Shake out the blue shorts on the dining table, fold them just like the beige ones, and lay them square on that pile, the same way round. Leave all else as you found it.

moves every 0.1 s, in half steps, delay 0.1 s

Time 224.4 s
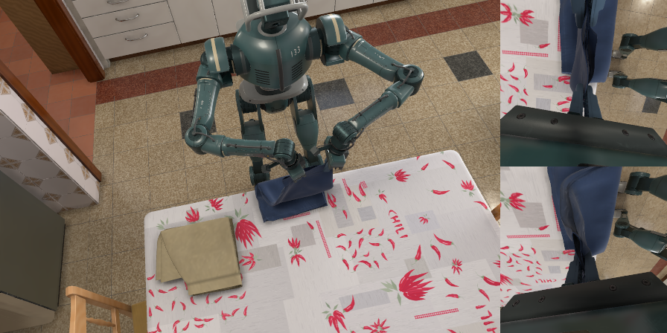C558 R506807424519598509456500590006e424762439 L532807430479598498491500600005e601751479

R487476535497500498500 L487476535498502499500
R486476541496500500500 L484476540496502500500
R484480547496500500500 L481480547496500500500
R482484550497500498500 L481484552496500500500
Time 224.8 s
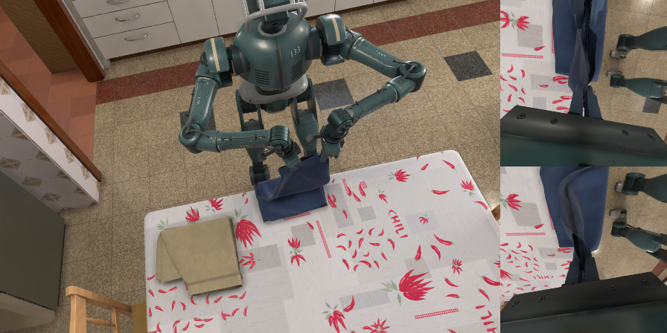C558 R503802432520598506457503590006e419761440 L528802438480598495492503600005e603749481

R481490552497500498500 L481490552496500500500e505484508
R483496553494500498500 L481498552497500498500e504486505
R484502551494500498500 L484502551497500498500
R484504547496500500500 L484504547494500498500
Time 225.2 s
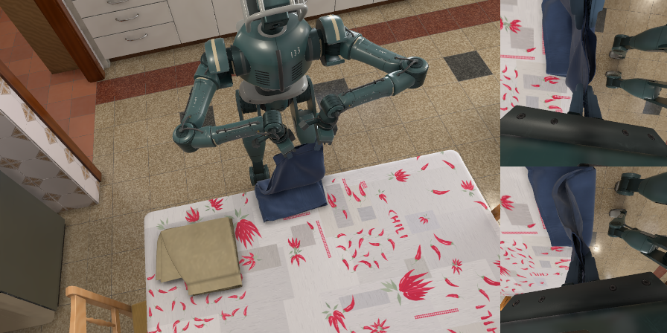C558 R499800444522598502457508590006e413761441 L524800449481598491492507599005e605746483

R486508541496500500500 L486506541496500500500
R490508534 L489508536497500501500
R490508530498498499500 L489508531498500499500
R492508523e493500503 L493508526498500499500
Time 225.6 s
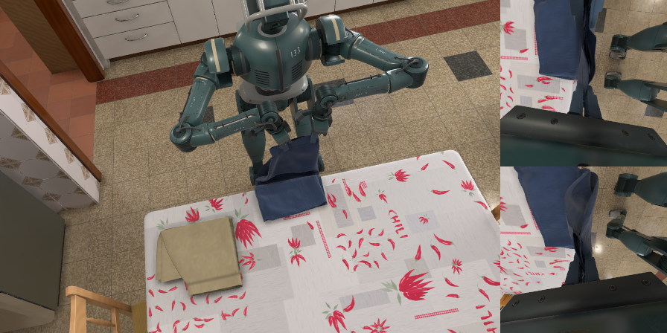C558 R496802452522597499457511590006e410762442 L521801458481597487492511599005e605747483

R496504514498500499500e494496501 L496506514
L500502504
hold
hold
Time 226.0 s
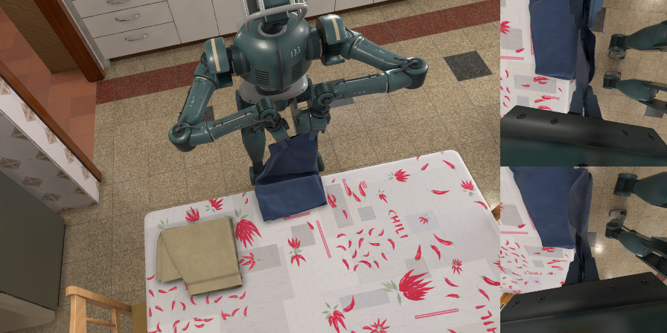C558 R496802455523597498457512589006e409762443 L521802460482597487492512599005e605747483

hold
L500500500498500499500
hold
hold
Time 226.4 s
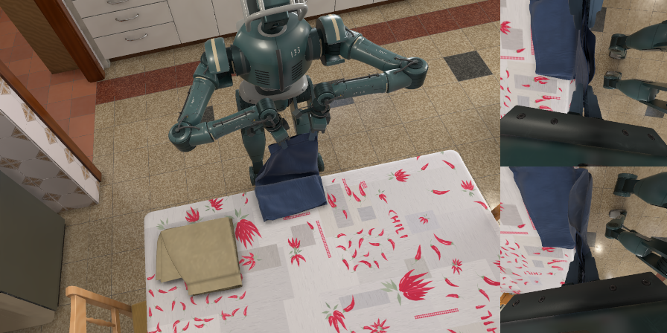C558 R496802455523597498457512589006e409762443 L521802460482597486492512599005e605747483

hold
hold
hold
hold
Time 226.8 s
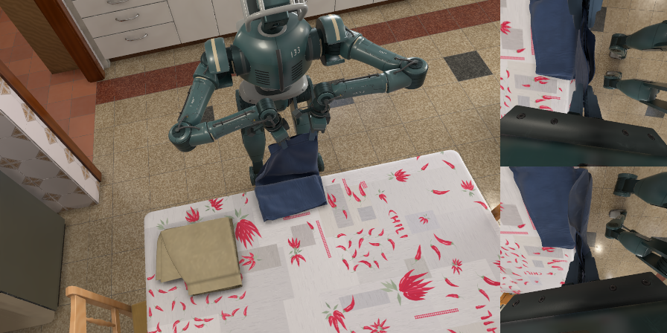C558 R496802455523597498457512589006e409762443 L521802460482597486492513599005e605747482

hold
hold
R502502489 L503500488
R507504478502500501500 L507502478502500501500
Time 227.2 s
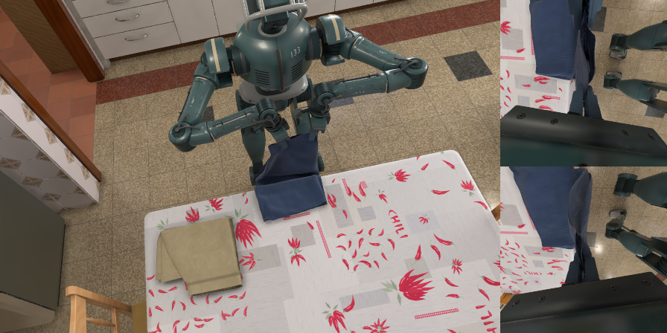C558 R496802455523597498457512589006e409762443 L521802460482597486493513599005e605747482

R508504472503500502500 L508506472
R508504472 L508506469502500501500
R508506469502500501500 L509506468502498501500
R508510465503500502500 L511508464502498501500
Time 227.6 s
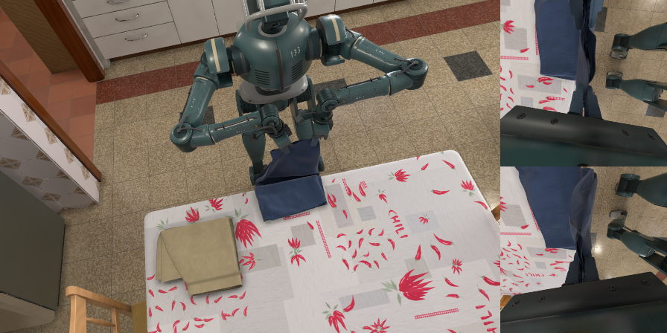C558 R497803448522598500457510590006e411762442 L522804454482598488492511599005e605748483

R512512460504500500500 L512512460503500502500
R513514458504500500500 L513514458503500502500
R512514455503500502500 L512514455504498500500
R512516455505498503500 L513518454504498500500
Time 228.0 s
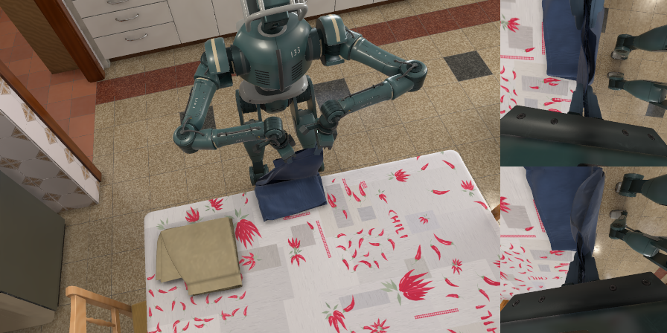C558 R500806440521598503457506590006e413763442 L525806445480598491492508599005e605750483

R512520455506498502500 L514522457506500502500
R511524457507500500500 L514522457508500503500
R512526460508500503500 L512524460508498503500e485506486
R510526462508500503500 L511526464506498502500
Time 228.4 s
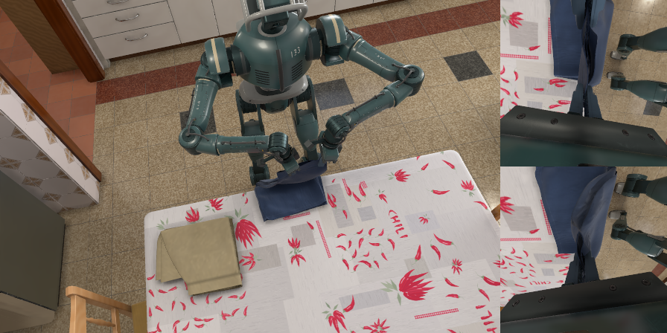C558 R503811430519598509456501590006e417765441 L528811435479598496491502600005e603753480

R510524466506500502500 L510524466506500502500
R508524472506500502500 L508524469506500502500
R506524475506500502500 L507524474506498502500
R505522477503500502500 L507522478
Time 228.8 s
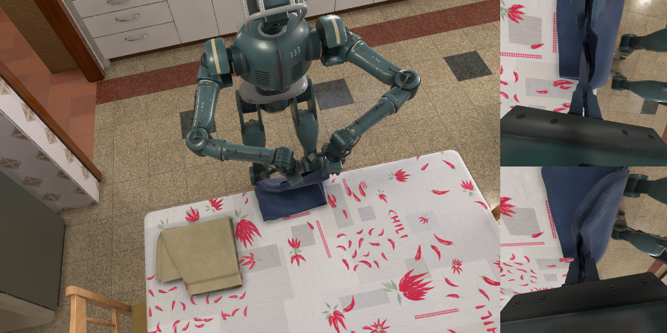C558 R505817423518597514456495590006e423768440 L530817428477597501491497600005e600755478

R506520480503500502500 L506520480504500500500
R505518482 L506518483504500500500
R504510491503500499500 L504510491
hold
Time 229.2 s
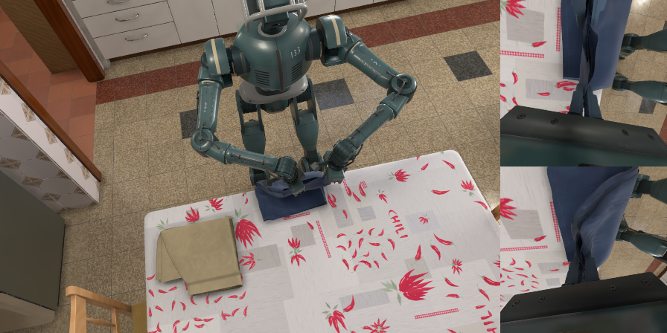C558 R506821419517597517456492589006e427769440 L531821424477597504491493599005e597758476

R500498500
L500500500
hold
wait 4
L500500500502500501500
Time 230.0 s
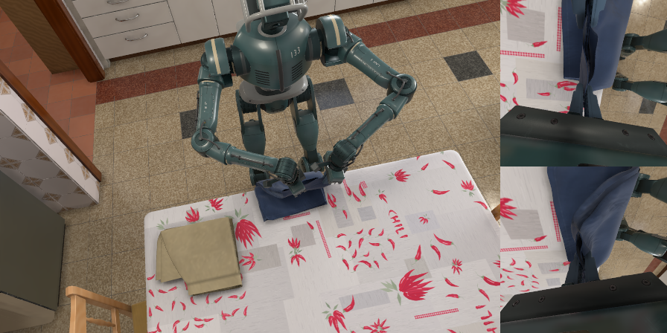C558 R506821419517597517456492589006e427770440 L531821424477597504491494599005e597758476

hold
hold
R502506494 L502504494
R504510486502498501500 L504510486503500499500
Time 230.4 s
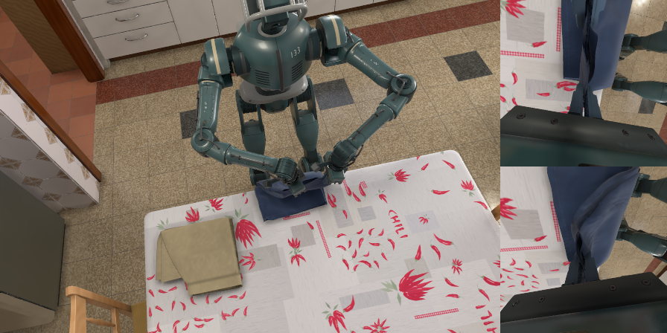C558 R506821418517597517456492589006e427770440 L531821424476597505491493599005e597758475

R506516480 L506516480
R506518475502500501500 L508520477
R507522471502500501500e527498498 L508524472503498499500
R509526468502498501500 L509526468504498500500
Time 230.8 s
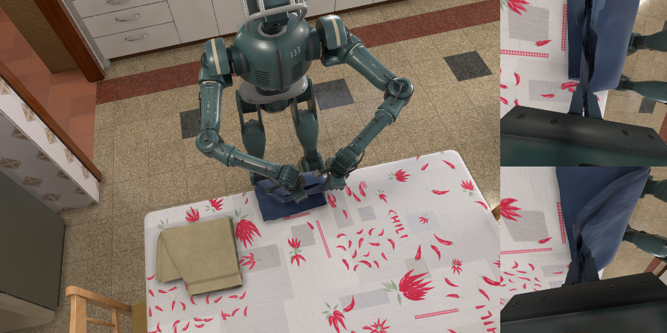C558 R507825414516597519455490589006e431770440 L533825419476597506491491599005e594760474

R509530463503500502500 L511530464504500500500
R510534462503500502500 L512532463503500502500
R509532463 L511532464503500502500
R510528466502500501500 L510530466503500499500
